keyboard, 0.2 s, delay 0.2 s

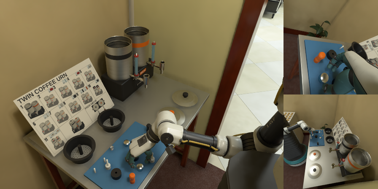R -4 774 494, 0 100 0, -96 0 -26, 39, tips 14 20 124, 24 74 125, 6 74 125, -10 40 66, -21 39 59. Base. Camera 833, 0 64 77, 100 -1 0

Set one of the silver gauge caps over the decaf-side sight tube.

> f9
